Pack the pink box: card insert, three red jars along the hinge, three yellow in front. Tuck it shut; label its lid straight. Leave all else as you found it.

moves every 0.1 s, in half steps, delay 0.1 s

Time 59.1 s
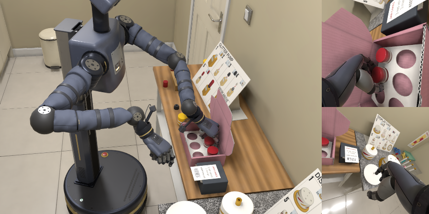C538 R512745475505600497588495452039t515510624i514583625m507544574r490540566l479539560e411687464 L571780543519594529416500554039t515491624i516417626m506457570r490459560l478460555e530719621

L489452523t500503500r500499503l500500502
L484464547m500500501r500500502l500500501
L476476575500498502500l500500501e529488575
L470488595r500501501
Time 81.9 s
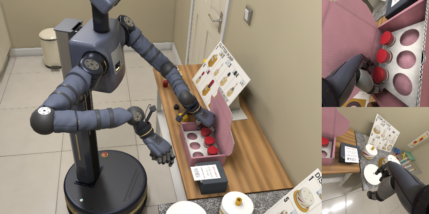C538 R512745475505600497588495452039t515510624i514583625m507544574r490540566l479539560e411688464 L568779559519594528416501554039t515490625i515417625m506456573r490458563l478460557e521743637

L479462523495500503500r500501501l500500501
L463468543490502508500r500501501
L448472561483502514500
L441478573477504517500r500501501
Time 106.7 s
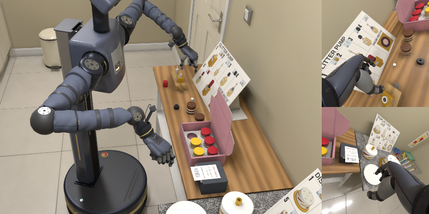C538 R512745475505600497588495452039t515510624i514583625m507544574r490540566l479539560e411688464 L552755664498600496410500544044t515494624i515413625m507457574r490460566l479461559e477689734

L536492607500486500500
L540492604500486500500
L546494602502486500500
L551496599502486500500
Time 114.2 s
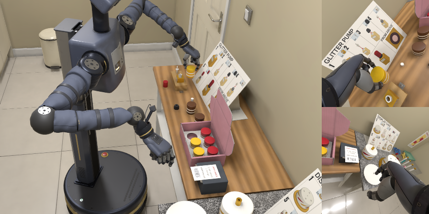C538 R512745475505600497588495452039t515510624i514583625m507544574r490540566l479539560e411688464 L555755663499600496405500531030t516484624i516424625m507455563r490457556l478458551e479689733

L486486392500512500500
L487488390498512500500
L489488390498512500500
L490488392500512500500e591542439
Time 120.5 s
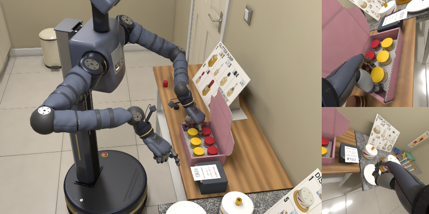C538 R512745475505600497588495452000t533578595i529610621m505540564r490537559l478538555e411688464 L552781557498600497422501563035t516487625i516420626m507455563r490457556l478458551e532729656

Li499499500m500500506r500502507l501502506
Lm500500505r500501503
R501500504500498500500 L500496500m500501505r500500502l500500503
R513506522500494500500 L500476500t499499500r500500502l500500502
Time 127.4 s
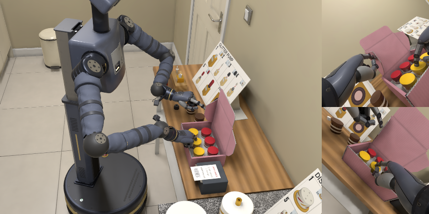C538 R541782531518598509590480540000t533578595i529611621m505540564r490537559l478538555e451718468 L553762576566570474434571524000t533422594i529389621m505460564r490462559l478463554e519744675

L493498504
Li500501500
Ri499492503 L500500500
hold
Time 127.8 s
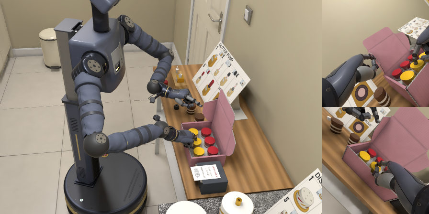C538 R541782531518598509590481540000t533578595i529610621m505540564r490537559l478538555e451718468 L550761578566571475434571525000t533422594i529390622m505460564r490462559l478463554e518744676

hold
R498486498 L497506478506504509500
R497468495 L491512459510510518500
R502462483500498500500e495468489 L489514449514512524500
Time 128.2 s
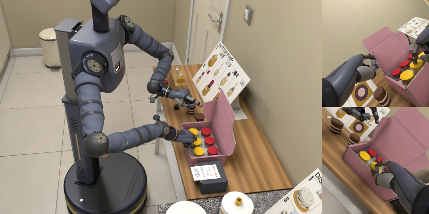C538 R541781531517598508590481540000t533578595i528607622m505540564r490537559l478538555e451718468 L550762577564573475432569526000t533422594i529390621m505460564r490462559l478463554e518744675

R507468466503496495500i501504499e489466488 L487516452516514527500
R516472443506494490500i501506498e478460484 L489516453517514529500
R522476425509492486500i501506498 L493516459514514528500
R525480431511492483500 L494514466511512522500
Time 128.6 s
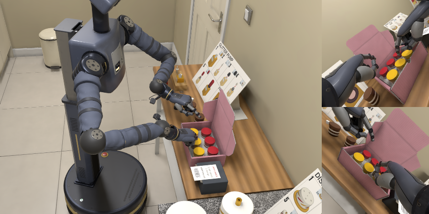C538 R542774524520597510588478542000t533578595i529607623m505540564r490537559l478538555e449711465 L547766566547586478424551540000t533422594i529390621m505460564r490462559l478463554e522743666

R523484446509494486500 L496512474510510516500e514486478
R521486456507494486500e489502498 L498510480507506515500e514486478
R521486458507494486500e482524502 L498510480507506515500
R524486453509492486500e485542507 L496514474508508517500
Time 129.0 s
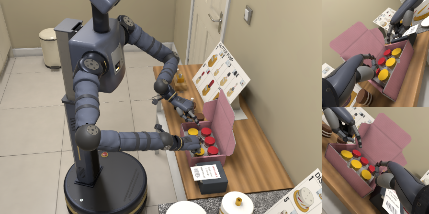C538 R549769511531593519582464544000t533578595i529610622m505540564r490537559l478538555e445708464 L545769560531593483421535549000t533422594i529390621m505460564r490462559l478463554e526740660

R533482445511492483500 L497518468510510518500
R540480442512490479500 L496522466511510520500
R554478439515488474500 L498532472507508515500
R566476438517488474500 L499540480504504509500
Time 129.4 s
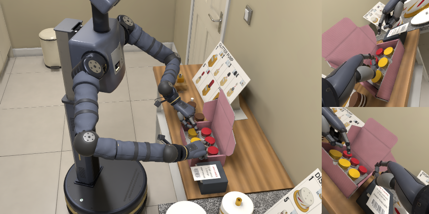C538 R555766501539588527575453546000t533578595i529610622m505540564r490537559l478538555e444716466 L544773554519597488420523556000t533422594i529390621m505460564r490462559l478463554e527738655

R577474444515490474500e576568546 L500544490503502505500
R584476454513490477500 L502538498
R580486472510492481500 L500524502
R573490488507494486500
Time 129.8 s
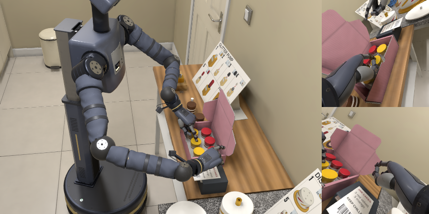C538 R572760489551576541561434545000t533578595i529610622m505540564r490537559l478538555e459729475 L544781551514598490421518558000t533422594i529389621m505460564r490462559l478463554e525740652

R555510506503498493500
R535528519e542516533 Li500503501
R524536523 Lt499500500
R518536525 Li500504502
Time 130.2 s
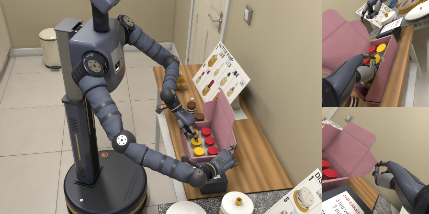C538 R584761490555570545555429544000t533578595i528610622m505540564r490537559l478538555e475731485 L544782551515598488421519558000t533422594i529388620m505460564r490462559l478463554e525741652

R493522516
R463512508 Li500505502
R445504510i503500500 Li500505502
R441500520i504500500 Li500505502
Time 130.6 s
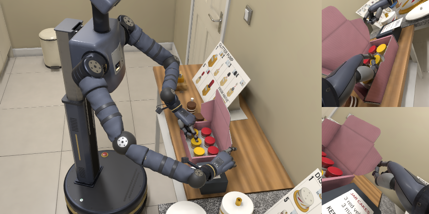C538 R582766493555570544556429543000t533578595i527610621m505540564r490537559l478538555e473735486 L544782551515598488421519558000t532422594i529388621m505460564r490462559l478463554e525741652

R446500535e426512474 Li500505502
R453500547e435506478
R465500555i503501499e447506485 Li500506502
R476500557e464508494 Li500506502
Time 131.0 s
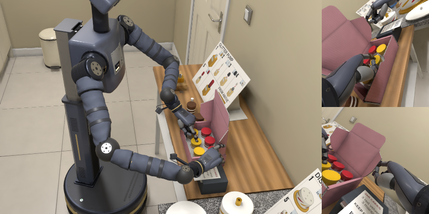C538 R571766499555571544556429544000t533578595i529609622m505540564r490537559l478538555e458738480 L544782551515598488421519558000t532422594i529389621m505460564r490462559l478463554e525741653

R495500559e486508501
R513496559e508506506 Li500506502
R533496554e530506514
R545498543i503502499e541504519 Li500507502
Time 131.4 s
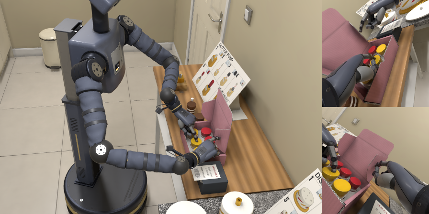C538 R569766510555571544556429544000t533578595i529609621m505540564r490537559l478538555e454739480 L544782551515598488421519558000t532422594i529389621m505460564r490462559l478463554e525741653

R548504532i502502499e546504522
R544504523500500500500i501502499e544502521 Li500507503
R527504512
R507500503i499501500
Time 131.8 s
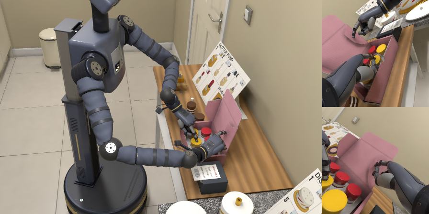C538 R578766518555570545555429544000t533578595i531610621m505540564r490537559l478538555e463740484 L544782551515598488421519558000t532422594i529389621m505460564r490462559l478463554e525741652

R479500488
R453496476i498501500
R437492459i498501500
R432488446
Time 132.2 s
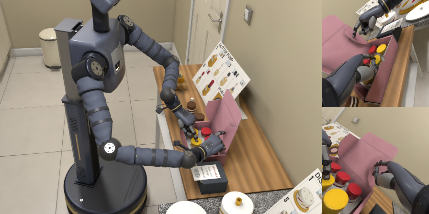C538 R575765516555571544555429544000t533578595i531610621m505540564r490537559l478538555e459740482 L544781551515598488421519558000t532422594i529389621m505460564r490462559l478463554e525741653

R443484439i499500500
R457484446 Li500507502
R478490466i500499500
R493496485
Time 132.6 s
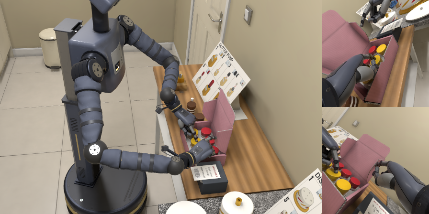C538 R563762504556571544555429544000t533578595i529611621m505540564r490537559l478538555e447737477 L544781551515598488421519558000t532422594i529390621m505460564r490462559l478463554e525741653

hold
hold
Li499507502
hold
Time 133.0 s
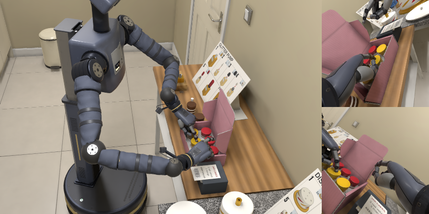C538 R562761503555571544555429544000t533578595i529610621m505540564r490537559l478538555e446736476 L544781551515598488421519558000t532422594i529390621m505460564r490462559l478463554e525741653

R498498500 L498506502
R488476503497502505500 L498486502
R479452505492504512500 L500462502502500500500i500508503
R470424511488508521500 L507446496498494490500i500506502e514480491
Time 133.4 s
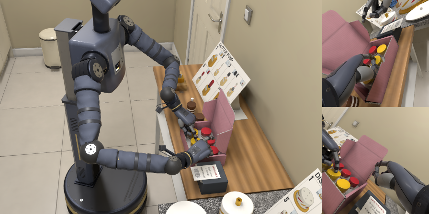C538 R560758503554573543558431544000t533578595i529610621m505540564r490537559l478538555e445735475 L544780551515598489421518558000t532422594i528395623m505460564r490462559l478463554e525741652

R467408518486510528500 L515444493492488481500i500496499
R473406525484512530500 L519452492488484476500i500493498
R482412529484512530500 L521460493488484472500
R493416534484514530500 L521466493487484470500
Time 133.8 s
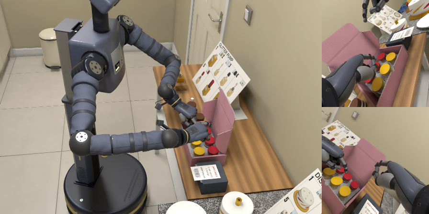C538 R553738507539587529574452546000t533578595i529610621m505540564r490537559l478538555e441709463 L549767550532593484420536548000t532422594i529391622m505460564r490462559l478463554e526739649

R504420538485514532500 L521468495487482470500
R518426543483514533500 L520470496488482472500e496504480
R531432548483514533500 L522472497487482470500e498502482
R545442555483514533500 L526476498487482470500e496502482
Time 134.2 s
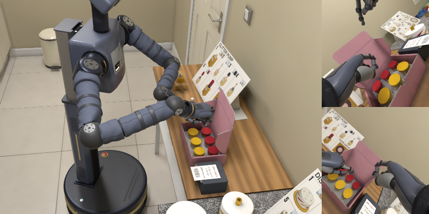C538 R554724514522596516586473544000t533578595i529610621m505540564r490537559l478538555e450703464 L553761549551584482424554535000t532422594i529391622m505460564r490462559l478463554e525740647

R557452561482514531500 L527476500487482470500
R568466567484514528500 L529476502487484470500
R574480565485512526500 L533476501488484472500
R560496550488508519500 L539480501488484474500
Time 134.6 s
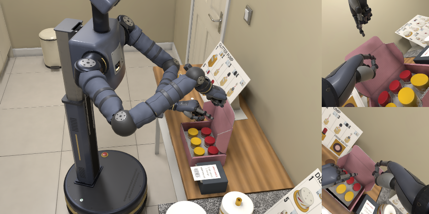C538 R566716527501600503593498536000t533578595i529610621m505540564r490537559l478538555e477697474 L560755549570569482434572520000t532422594i529391622m505460564r490462559l478463554e524740643

R542512532492504512500 L546486502488486476500
R520528514 L543492499492492483500e504492489
R505538503 L536496494e508488492
R498528498500500500500 L523498495
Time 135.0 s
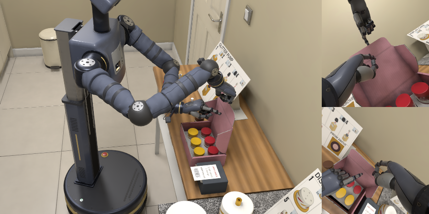C538 R574719533493600498594507533000t533578595i529610621m505540564r490537559l478538555e491694484 L570752549581557484444582510000t532422594i529391622m505460564r490462559l478463554e524740640

R500512500 L510500498
R500502502
hold
hold
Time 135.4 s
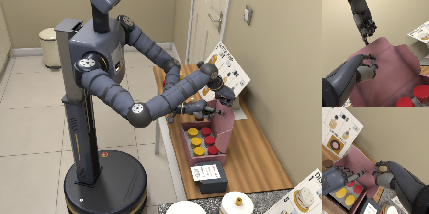C538 R574722533493600498594507533000t533578595i529610621m505540564r490537559l478538555e490696484 L572752548581557484444582510000t532422594i529391622m505460564r490462559l478463554e525739639

hold
hold
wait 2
L498502502
hold
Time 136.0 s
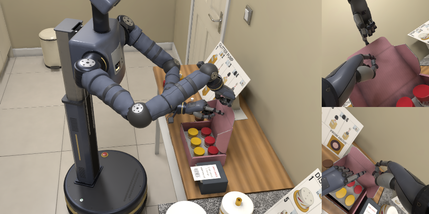C538 R574722533493600498594507533000t533578595i529610621m505540564r490537559l478538555e490696484 L572752548581557484444582510000t532422594i529391622m505460564r490462559l478463554e525739640

hold
hold
R488500501500498500500 L500500502500496500500
R476502501502496498500 L503502505
R473506500501498496500 L512506506
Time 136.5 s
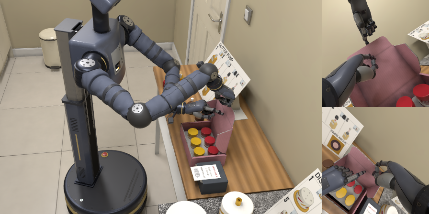C538 R573722533493600498594507534000t533578595i529610621m505540564r490537559l478538555e490696484 L572752549581557485444582509000t532422594i529391622m505460564r490462559l478463554e525739639

R479510499503498493500 L524510507500498500500
R485518499503498493500 L530514507i499500500
R487528499503500493500i501496502 L532520507
R492534500503500493500 L530522507i498503501
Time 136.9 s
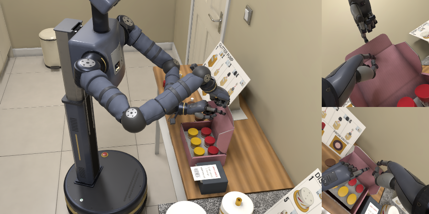C538 R569724532498600499594502535000t533578595i528616619m505540564r490537559l478538555e485698480 L574754550582556486445583509000t532422594i530388621m505460564r490462559l478463554e525740640

R494540499505498493500i502493503 L526524506
R496542499503498493500i502492504 L520522506
R494544499503498493500i502491504 L515522503i497506502
R494544499503500493500i502489504 L509520502i497507502
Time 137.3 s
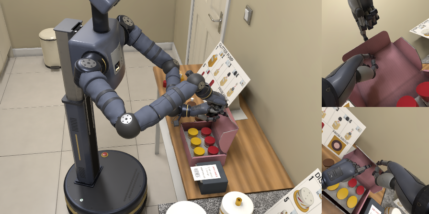C538 R567730532505600502594494535000t533578595i529617618m505540564r490537559l478538555e480703477 L578757550582556486445583509000t532422594i530387620m505460564r490462559l478463554e524740640

R492542500504500491500i501488505 L500518502i497507502
R492540500504498489500i500487505 L490514502501500504500i498506502
R492538500503498487500i499488504e468516487 L480510504i498506502e499500506
R493536497504500489500 L465504508501504504500i499505502
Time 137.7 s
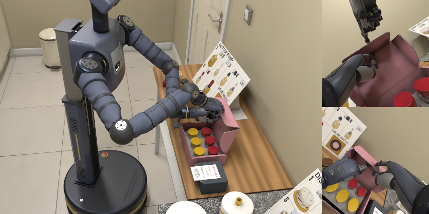C538 R566737532514599506593485535000t533578595i530609622m505540564r490537559l478538555e474708474 L578760551581556486444583509000t532422594i528392621m505460564r490462559l478463554e523741640

R495536497504500489500i499494502 L453496509501506504500i500499501
R500536498504500489500i498496501 L445492512502514508500i501496499
R500534500504500489500i498497501 L447488518504522509500i502495498
R502534500504502491500i498500500 L447488520504524509500i501498499e515488556
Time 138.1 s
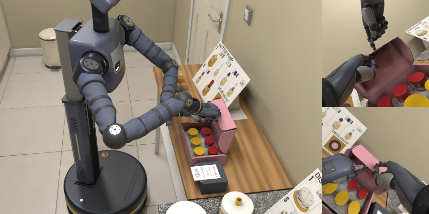C538 R565743532524597509590474534000t533578595i530603624m505540564r490537559l478538555e468712472 L568760552578559482442581513000t532422594i527393623m505460564r490462559l478463554e523742645

R504534499502502491500i498498501 L451488519502524510500i501497499
R506532499502500491500i498499500 L454488516502522510500
R506528499503500493500 L460490515504520507500i500499500
Ri499498500 L476494510503514503500
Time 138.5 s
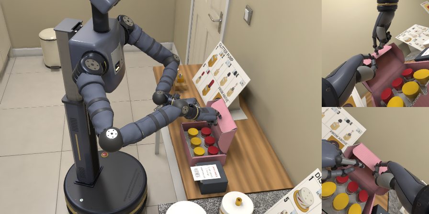C538 R566748533532594512588465533000t533578595i528607623m505540564r490537559l478538555e464716471 L557758556570565470440576525000t532422594i529390621m505460564r490462559l478463554e525740656

R503512497500502500500i499499500
L500502500500500502500
hold
Ri500499501 L502500498
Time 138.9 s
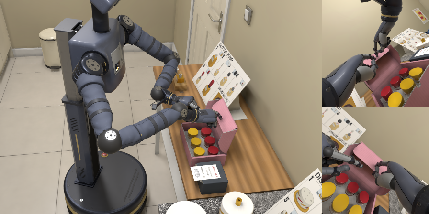C538 R567750533535593514587463533000t533578595i528609621m505540564r490537559l478538555e463717472 L553757557567567467440575530000t532422594i529390621m505460564r490462559l478463554e526740660

R500502498 L502496498
R489488496499504504500 L500474498506504507500e514480499
R476474495497506505500 L498448498511506514500e527462500
R472462492497508507500 L500430498515510521500e534446498
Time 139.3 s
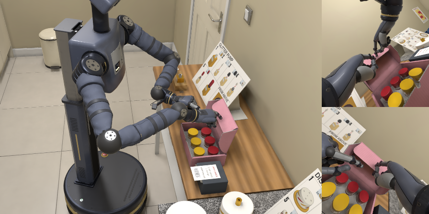C538 R565749532534593513587463532000t533578595i529610622m505540564r490537559l478538555e463717471 L553755557565569468439573531000t532422594i529390622m505460564r490462559l478463554e527738659

R474456492498510509500 L502424500518512527500e534438498
R483452489496512511500i499499500 L506426501523512528500e534432498
R491452488497512513500 L511432504523512528500e532430497
R499456488497510513500i500501499 L518436506521514528500
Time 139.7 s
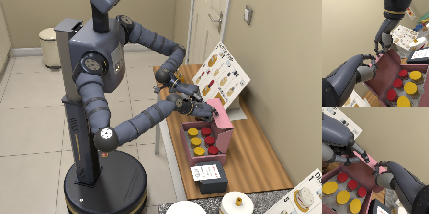C538 R560740530530595509591469526000t533578595i529608622m505540564r490537559l478538555e461712469 L553740557550583473430556545000t532422594i529390622m505460564r490462559l478463554e534726659

R504462489498508509500 L525440509521514530500
R505476493499504504500i501502499 L534450513523512530500
R503490495498502502500 L543462517523512528500
L553478519521514528500
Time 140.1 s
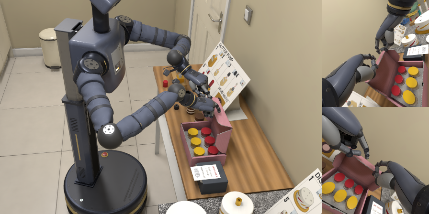C538 R560732528524597506595475521000t533578595i529609621m505540564r490537559l478538555e465708469 L559727560526595485426530560000t532422594i529390622m505460564r490462559l478463554e540709660

L560494521521514528500
L565512524521512528500
L565524524521512528500
L558534522518510525500
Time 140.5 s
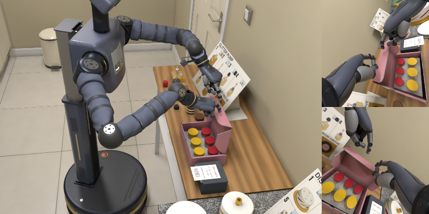C538 R560732528524597505595476521000t533578595i529610621m505540564r490537559l478538555e465708469 L571728565505600499429504570000t532422594i529390622m505460564r490462559l478463554e541704659

L549540518514508517500
L529544510508506510500
L509542504503502503500
L500528502
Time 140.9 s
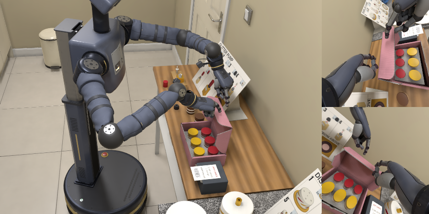C538 R560732527524597505595476521000t533578595i529610621m505540564r490537559l478538555e465708469 L579735568493599508433490573000t532422594i529390622m505460564r490462559l478463554e541704656

L498512500
hold
L500500500
hold
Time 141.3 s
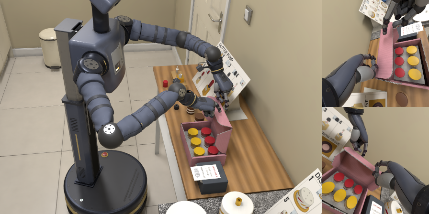C538 R560732528524597505595476521000t533578595i529610621m505540564r490537559l478538555e465708469 L579739569493599508433490573000t532422594i529390622m505460564r490462559l478463554e540707657

hold
R475510499501500496500 L475500491500502500500
R448522495504500489500 L451500482502504502500e501494496
R433532495504498481500 L439504477503504503500
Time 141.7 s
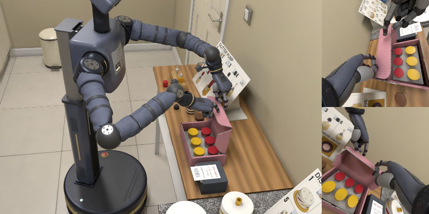C538 R557734527526596506594474521000t533578595i529610621m505540564r490537559l478538555e463709469 L576739567493599508433489574000t532422594i529390622m505460564r490462559l478463554e540707657

R429540495505494478500 L441506474505502503500
R433548501505492478500 L446518477505500505500
R439554502507492476500 L454526480
R443558503507492476500 L461534482503500503500
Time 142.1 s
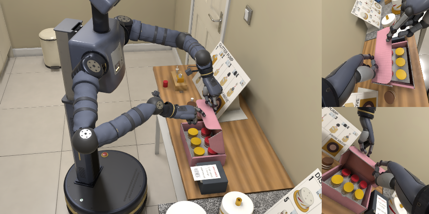C538 R543742527541591511588458523000t533578595i529610621m505540564r490537559l478538555e443710464 L564741563490599511434486574000t532422594i528389621m505460564r490462559l478463554e540707654

R448562504507492478500 L465538483i502501500
R456560504506492480500 L474540485500502498500
R464558504506494482500 L483544489497502497500t501501501i502502500
R475558506506496482500e457548520 L494546493495500497500
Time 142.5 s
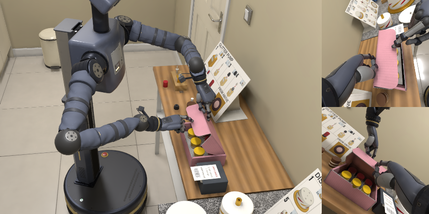C538 R532756528555581519577442525000t533578595i529610621m505540564r490537559l478538555e425714465 L557750559491599510434487574000t533421593i529390621m505460564r490462559l478463554e539713651

R482562510506496480500 L501548496
R490564510506498480500 L507544496497500497500t500501502i500499500
R497562507506500480500 L508536498497500497500i499500500
R507556503506500480500 L507530503
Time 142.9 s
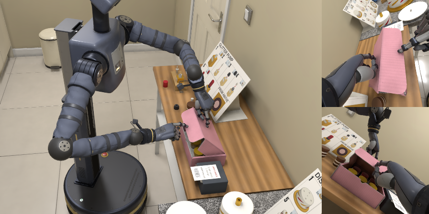C538 R531768530565572524568430524000t533578595i529610621m505540564r490537559l478538555e413735477 L558758558493599508434490574000t533422595i529390621m505460564r490462559l478463554e537718652

R513556501506502480500i500499501 L507526505498500498500
R517554502504502483500 L509524504498500498500t500500499i500501501
R519548504505502485500i499498501 L507522503498500498500i500502501
R520538506505500487500 L504518501i500502501
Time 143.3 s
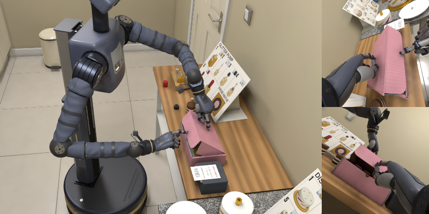C538 R533777530574562526559422521000t533578595i530612621m505540564r490537559l478538555e406757502 L559763558494600506434492575000t533422595i529389621m505460564r490462559l478463554e537720653

R515530505i499497501 L500518500497500497500
R511520504i499497501 L498518498495500495500
R505512503 L494520499495500495500
R500508502 L492520500495500495500i501501501
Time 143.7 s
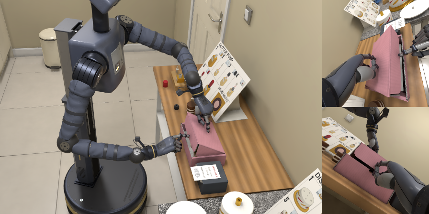C538 R536783531577558527555419519000t533578595i529609622m505540564r490537559l478538555e409765517 L559766558497600502434496575000t533422594i528390621m505460564r490462559l478463554e535722655

R498504498 L492522502495500495500
R498500498i500502500 L492522500495502497500
R495498497 L496518499498502498500i502501501
R490496492i500503499 L496516499i502501500
